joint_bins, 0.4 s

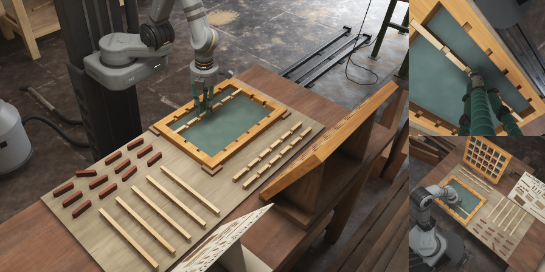R joints -43 44 15 136 -8 33 80, 425 100 55, 0 0 -100, -100 0 0, 30. Torso joints 652. Base. Camera 1186 -688 963, -50 52 -69, 72 70 1

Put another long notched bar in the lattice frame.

141 108 145 77 117 169 123 60 128 128 128 128
